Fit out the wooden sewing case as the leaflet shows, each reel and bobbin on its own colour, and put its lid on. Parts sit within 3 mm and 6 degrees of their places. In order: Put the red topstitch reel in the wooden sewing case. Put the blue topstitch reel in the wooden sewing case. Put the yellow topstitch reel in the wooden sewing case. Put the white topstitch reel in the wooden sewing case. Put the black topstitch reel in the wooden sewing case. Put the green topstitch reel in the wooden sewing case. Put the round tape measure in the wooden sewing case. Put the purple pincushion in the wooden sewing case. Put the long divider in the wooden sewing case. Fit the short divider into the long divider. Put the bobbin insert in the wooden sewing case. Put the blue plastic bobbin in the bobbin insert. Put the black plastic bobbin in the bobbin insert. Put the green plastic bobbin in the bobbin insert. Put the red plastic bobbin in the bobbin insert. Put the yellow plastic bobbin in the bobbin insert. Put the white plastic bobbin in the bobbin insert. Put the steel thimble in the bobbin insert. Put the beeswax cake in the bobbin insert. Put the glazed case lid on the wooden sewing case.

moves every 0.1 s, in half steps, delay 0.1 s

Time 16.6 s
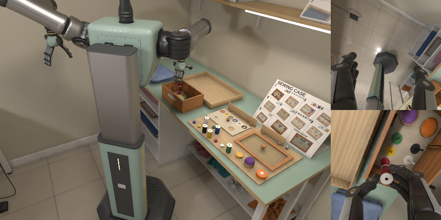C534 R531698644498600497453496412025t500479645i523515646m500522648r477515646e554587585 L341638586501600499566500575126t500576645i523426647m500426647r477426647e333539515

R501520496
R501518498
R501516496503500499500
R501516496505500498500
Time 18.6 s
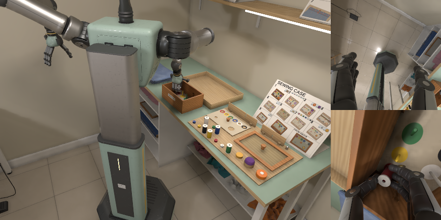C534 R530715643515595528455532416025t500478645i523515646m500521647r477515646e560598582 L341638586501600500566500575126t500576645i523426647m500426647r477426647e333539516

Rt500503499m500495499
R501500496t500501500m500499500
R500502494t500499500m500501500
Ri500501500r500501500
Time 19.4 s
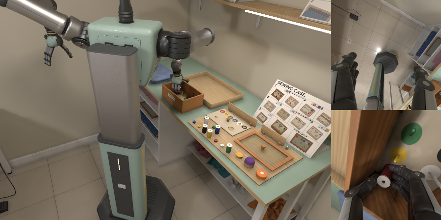C534 R530715643515595528455532416029t500477645i523517646m500523647r477517646e560598582 L341638586501600499566500575126t500576645i523426647m500426647r477426647e333539515

R501498498i500507500m500503499r500507500
Rt500499499m500500499
R501494498
R501478498t500501500
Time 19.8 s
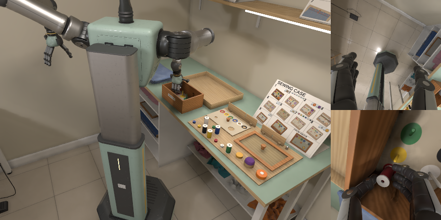C534 R530715643515595528455532416036t500473645i523523646m500526646r477523646e560598582 L341638586501600500566500575126t500576645i523426647m500426647r477426647e333539515

R503456497t500499500i500503500m500501500r500503500
R505436491
R510426478i500502500r500502500
R521432455500498500500
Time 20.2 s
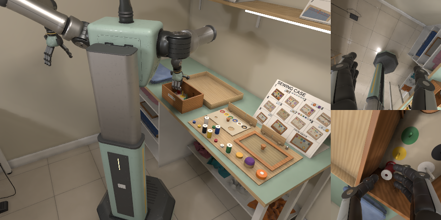C534 R530707642515595529456532416036t500473645i523526646m500526646r477526646e563593581 L341638586501600499566500575126t500576645i523426647m500426647r477426647e333539515

R532444433497496501500e555454463
R541462415495494502500e563462447
R545474404492490503500
R547486398490486503500e575500421
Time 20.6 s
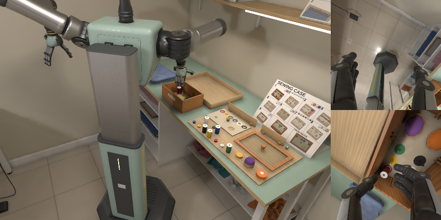C534 R536694629513595528458531415037t500472645i523526646m500526646r477526646e575583572 L341638586501600500566500575126t500576645i523426647m500426647r477426647e333539515

R547490402490484503500e573506414 Le498496506
R546496400490486505500e565508413
R546498400490486505500e560514403
R547500398490484503500e554516396
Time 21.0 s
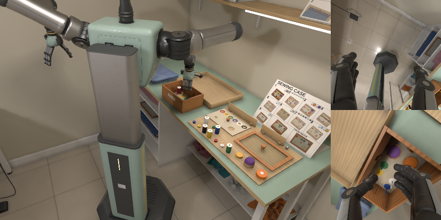C534 R546692610509597523466525409037t500472645i523526646m500526646r477526646e591583553 L341638585501600500566500576126t500576645i523426647m500426647r477426647e333539516

R546498400490484503500e546512395
R546498402490486503500e537516390
R546500400490486503500e529518383
R546498400491484501500
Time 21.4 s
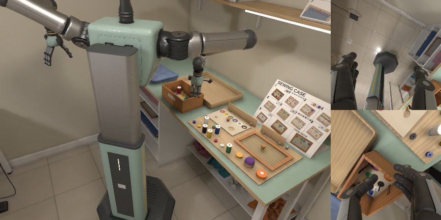C534 R557692585504599516477516404037t500472645i523526646m500526646r477526646e601586528 L342638585501600500566500575126t500576645i523426647m500426647r477426647e333539516

R546500400489484500500
R544500401489484500500
R544500399489484500500
R546500400491486501500
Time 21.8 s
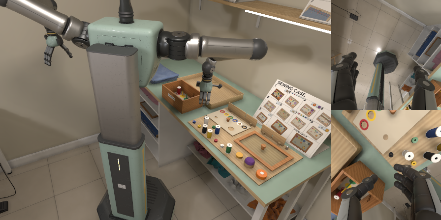C534 R566692566502599510488510401037t500472645i523526646m500526646r477526646e604589502 L342638585501600500566500576126t500576645i523426647m500426647r477426647e333539516

R546504402491486501500
R544510401492488499500
R543516403494490500500
R539528412496494500500
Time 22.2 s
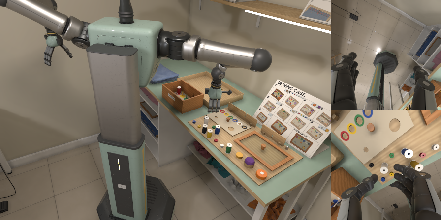C534 R576693544500600503499503400037t500472645i523526646m500526646r477526646e599591477 L342638585501600500566500575126t500576645i523426647m500426647r477426647e333539516

R534540427
R521542455498498499500
R510536478
R505520493
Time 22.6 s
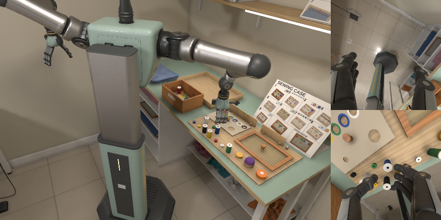C534 R584700526500600500502500400037t500472645i523526646m500526646r477526646e593591463 L342638585501600500566500575126t500576645i523426647m500426647r477426647e333539516

hold
R498500499
hold
R498500499
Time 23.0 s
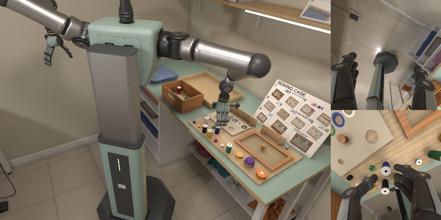C534 R585704525500600500503500400037t500472645i523526646m500526646r477526646e593591464 L342638585501600500566500575126t500576645i523426647m500426647r477426647e333539516

R499512497
R499524497e514488520
R499534497e518486530
R499538497e520490533
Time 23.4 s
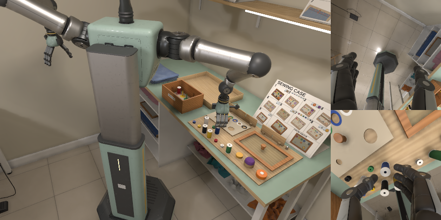C534 R585707524500600500503500400037t500472645i523526646m500526646r477526646e594590466 L342638585501600500566500575126t500576645i523426647m500426647r477426647e333539516

R499530497e515494529
R498518499
R498510499
hold
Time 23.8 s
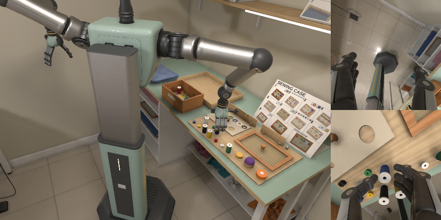C534 R585713524500600500503500400037t500472645i523526646m500526646r477526646e597588473 L342638585501600500566500575126t500576645i523426647m500426647r477426647e333539516

hold
Rt500501500i500499500m500499500r500499500
R500498500t500505500i500495500m500496500r500495500
Rt500508500i500492500m500492500r500492500
Rt500501500i500500501m500500501r500500501
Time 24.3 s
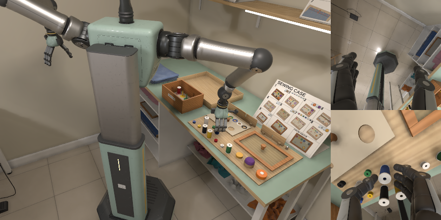C534 R584714524500600500503500400035t500473645i523525646m500526646r477525646e597588473 L342638585501600500566500575126t500576645i523426647m500426647r477426647e333539516

Rt500504499i500498500m500498500r500498500
Rt500501500i500499500m500499500r500499500
Rt500504501i500494500m500495500r500494500
Rm500495500
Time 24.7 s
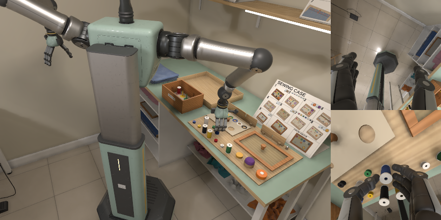C534 R585714524500600500503500400028t500477644i523522647m500523647r477522647e597588473 L342638585501600500566500575126t500576645i523426647m500426647r477426647e333539516

Rt500499500m500498500
Rt500502499i500500499m500499499r500500499
R501496498t500504498i500500499m500498499r500500499
R500480500t500506498i500499499m500496499r500499499
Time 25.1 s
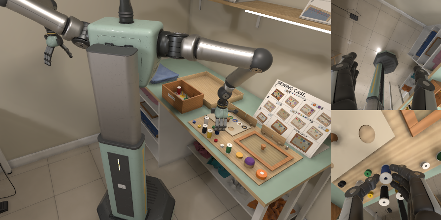C534 R585714524500600500503500400025t500478645i523517647m500521647r477517647e597588473 L342638585501600500566500575126t500576645i523426647m500426647r477426647e333539516

R497458501
R495434509500498500500t500504499
R489418517500494500500m500495499
R482418532500488500500
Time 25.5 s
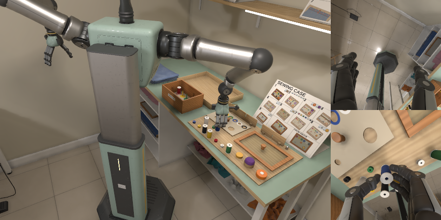C534 R584706525500600500504500400024t500480644i523517646m500521647r477517646e595587468 L342638585501600500566500575126t500576645i523426647m500426647r477426647e333539516

R476426547500482500500
R470442563500472500500
R464456572498466499500
R460470577498464499500
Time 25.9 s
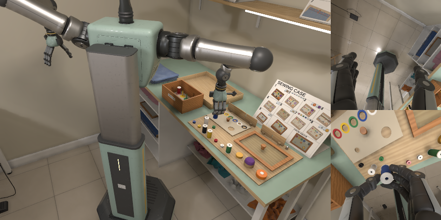C534 R580691533500600501514501401024t500480644i523516646m500521647r477516646e596586471 L341638585501600500566500575126t500576645i523426647m500426647r477426647e333539516

R460482577498464499500
R458490576500462500500
R458496576500462500500
R458498576500462500500
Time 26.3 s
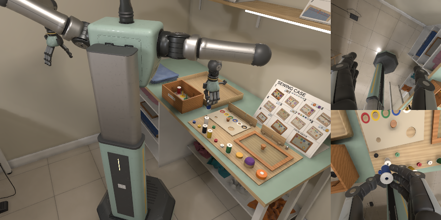C534 R571685552501600500544500410024t500480644i523516646m500521647r477516646e603589492 L342638586501600500566500575126t500576645i523426647m500426647r477426647e333539516

R457498574500464500500e502502608
R455500573500464500500
R455498573500462500500
R452500572500462500500e482488604
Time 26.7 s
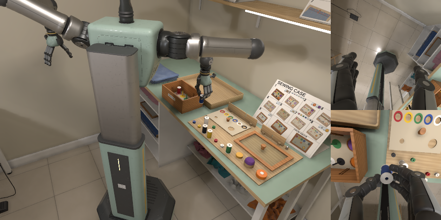C534 R561685569501600500567499426024t500480644i523516646m500521647r477516646e604590516 L342638586501600500566500575126t500576645i523426647m500426647r477426647e333539516

R452498570500464500500e475470606
R452498572501464498500e470476602
R450498569502464501500e462488588
R449498568502462501500e456476588
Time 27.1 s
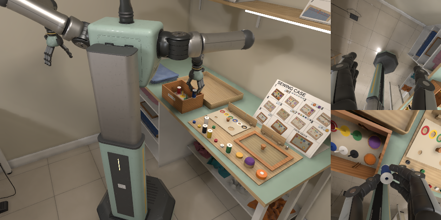C534 R550685585502600499585498448024t500480644i523516646m500521647r477516646e598587539 L342638586501600500566500576126t500576645i523426647m500426647r477426647e333539516

R449498568500462500500
R449500568501464498500
R445500567500464500500
R442498570502464501500
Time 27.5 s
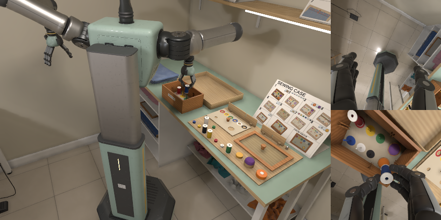C534 R540685599502600499596498471024t500480644i523516646m500521647r477516646e588583557 L341638586501600500566500576126t500576645i523426647m500426647r477426647e333539515

R436498572502466501500
R435500576503474499500
R432500577501480498500
R436500574500490500500e417498561
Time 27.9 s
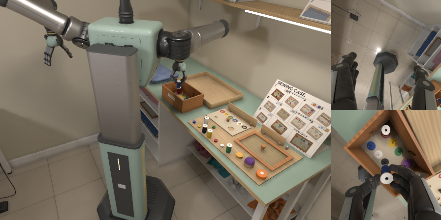C534 R525685617502600500600498498024t500480644i523516646m500521647r477516646e574584573 L341638586501600500566500575126t500576645i523426647m500426647r477426647e333539515

R444500564502496501500
R465506542
R482510519t500502500m500494498
R496506505
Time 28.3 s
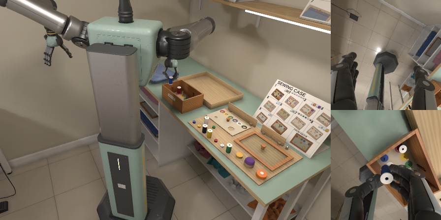C534 R513685631503600500600497503024t500480644i523516646m500521647r477516646e558584583 L341638586501600499566500575126t500576645i523426647m500426647r477426647e333539515

hold
hold
R499498497
hold
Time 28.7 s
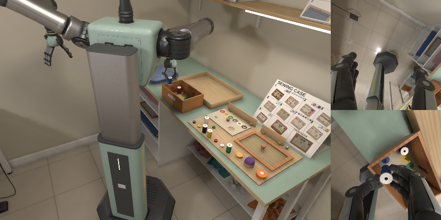C534 R512687632502600501600498503024t500479645i523516646m500521647r477516646e557585584 L342638585501600500566500575126t500576645i523426647m500426647r477426647e333539515

hold
R503500499
R503500499
hold
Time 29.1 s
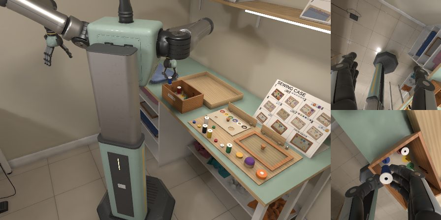C534 R512687632502600501600498503024t500479645i523516646m500521647r477516646e557585584 L341638586501600499566500576126t500576645i523426647m500426647r477426647e333539515

hold
R501520496499500502500
R504544495
R504554495499500502500
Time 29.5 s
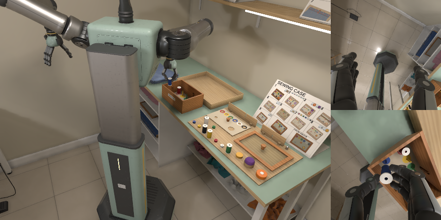C534 R512689633502600501600498503024t500479645i523516646m500521647r477516646e557586584 L341638586501600500566500575126t500576645i523426647m500426647r477426647e333539515

R503550497
R504540495
R501526496
R501520496
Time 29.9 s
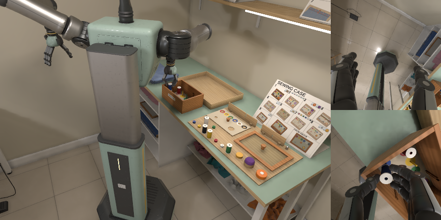C534 R512700632501600500600499503024t500479645i523516646m500521647r477516646e556592584 L341638586501600499566500575126t500576645i523426647m500426647r477426647e333539515

R501518498
R501516498500500504500
R503516497500500506500
R503516497500500511500
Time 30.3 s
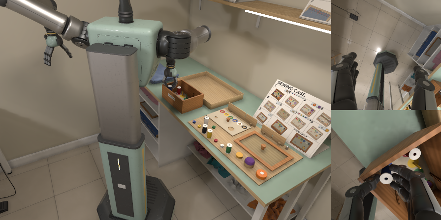C534 R512705632499600500600501503024t500479645i523516646m500521647r477516646e555595584 L341638586501600500566500575126t500576645i523426647m500426647r477426647e333539515

R503514499501500515500
R503514497500500517500
R501512496499500519500
R501512496499500519500t500504499m500496499
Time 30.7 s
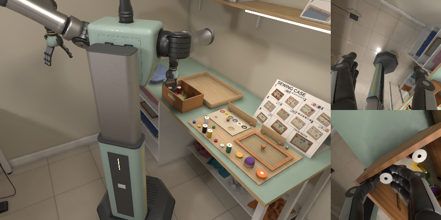C534 R513708632490600500599510503024t500479645i523516646m500520647r477516646e559598582 L341638586501600500566500575126t500576645i523426647m500426647r477426647e333539515

R503514497500500517500
R503516497500500517500
R503514499499500519500
R503514499499500519500
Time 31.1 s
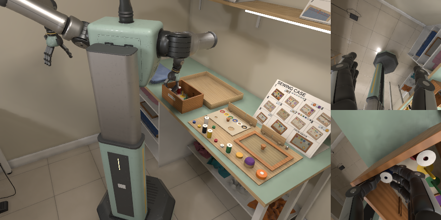C534 R513711632476597499597524503025t500479645i523516646m500522647r477516646e564602578 L341638586501600500566500575126t500576645i523426647m500426647r477426647e333539515

R503514497500500517500
R503514497502500511500
R503514497502500507500
R501506498
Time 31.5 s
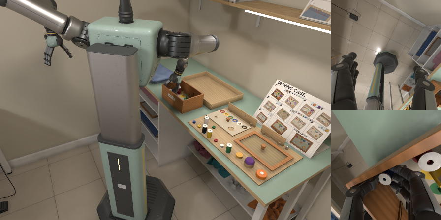C534 R513714632466594499594534503026t500479645i523516646m500522647r477516646e566606576 L341638585501600500566500575126t500576645i523426647m500426647r477426647e333539515

hold
hold
R503500497t500503499m500496499
R505502498t500501500m500499500
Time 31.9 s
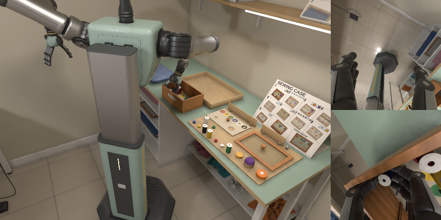C534 R513715632465594499594535504025t500479645i523516646m500522647r477516646e567606575 L341638586501600499566500575126t500576645i523426647m500426647r477426647e333539515

Rt500499500m500501500
Rt500499500i500501500r500501500
Rt500499500i500502500m500502500r500502500
Rt500499500
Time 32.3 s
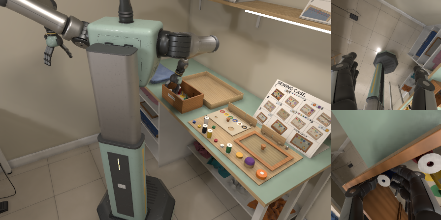C534 R514715632465594499594535504028t500478645i523517646m500523647r477517646e567606575 L341638586501600500566500575126t500576645i523426647m500426647r477426647e333539515

Rt500497500i500504500m500504500r500504500
Rt500495499i500504500m500504500r500504500
Rm500502500
Ri500504500r500504500
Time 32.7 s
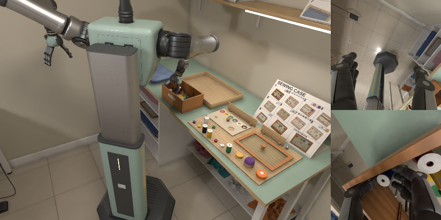C534 R514715632465594499594535504034t500475645i523520646m500526647r477520646e567606575 L341638586501600499566500575126t500576645i523426647m500426647r477426647e333539515

Rt500499500m500498500
R501494498
R501478498
R503456497t500499500i500503501m500501500r500503501
R509436493498502499500
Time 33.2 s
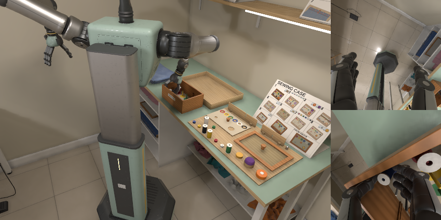C534 R514714632465594499594535504035t500473645i523524646m500525647r477524646e567605575 L341638586501600499566500575126t500576645i523426647m500426647r477426647e333539515

R519426484
R538432467500504500500i500501500r500501500
R556446453501510498500
R574462440499520497500
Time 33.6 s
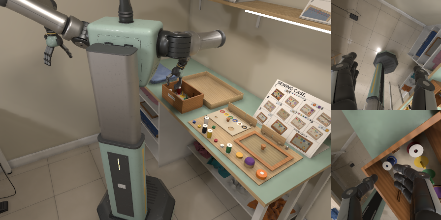C534 R518699629465594500594535502037t500472645i523526647m500526647r477526647e575597570 L341638586501600499566500575126t500576645i523426647m500426647r477426647e333539515

R580474434500528496500
R580484436498532493500
R574490440498536493500
R569496443498538495500
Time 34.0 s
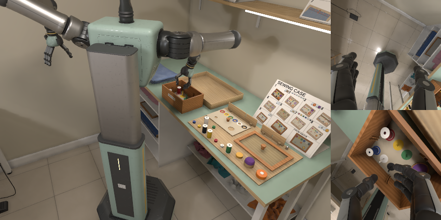C534 R535693616470595506594531483037t500472645i523526647m500526647r477526647e590593553 L342638585501600500566500575126t500576645i523426647m500426647r477426647e333539515

R566500444496536494500
R566500444496536494500
R568498444496538494500
R569498443497538492500
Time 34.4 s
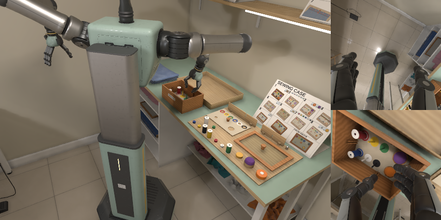C534 R550693604476596512586526457037t500472645i523526647m500526647r477526647e599592536 L341638586501600500566500576126t500576645i523426647m500426647r477426647e333539516

R564498443497536492500
R563500440496536494500
R559500439493536495500
R558500436493536495500
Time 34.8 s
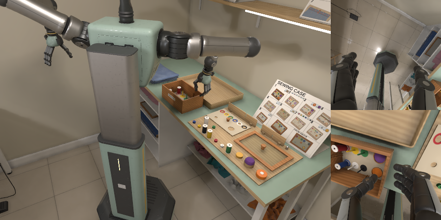C534 R564693592485598515572521434037t500472645i523526647m500526647r477526647e603591520 L342638585501600500566500575126t500576645i523426647m500426647r477426647e333539516

R555498433493536495500
R551498432493538495500
R546498428493538495500
R539498425495536496500
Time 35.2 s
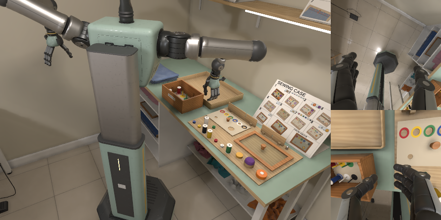C534 R577693577492599513550515415037t500472645i523526647m500526647r477526647e604590504 L342638585501600500566500575126t500576645i523426647m500426647r477426647e333539516

R530498421494536498500
R520500418493536497500
R511500414493536497500
R498498414492536499500e480500433
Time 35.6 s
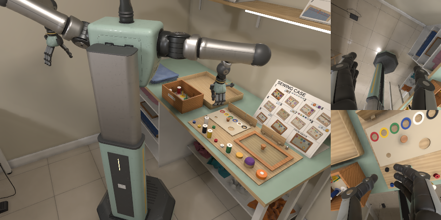C534 R584693560497599510525510404037t500472645i523526647m500526647r477526647e602589489 L342638585501600500566500575126t500576645i523426647m500426647r477426647e333539516

R488498414492538499500e479502432
R475500414492536499500e478500438
R466502410493536502500e473494436
R459508403493532502500e467494430
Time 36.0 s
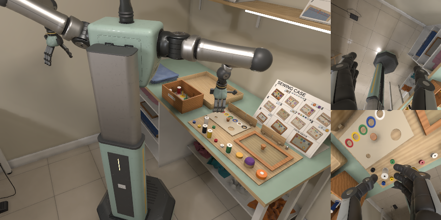C534 R583692544500600505501505400037t500472645i523526647m500526647r477526647e598589474 L342638585501600500566500576126t500576645i523426647m500426647r477426647e333539516

R459514403496524500500
R463528411496516500500
R469540429497508501500
R480542456500504500500e485500477
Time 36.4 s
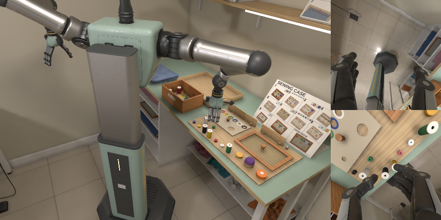C534 R574697521500600501478501402037t500472645i523526647m500526647r477526647e590586459 L342638585501600500566500575126t500576645i523426647m500426647r477426647e333539516

R493536480e498506495
R498522493e500504504
Re501500503
hold
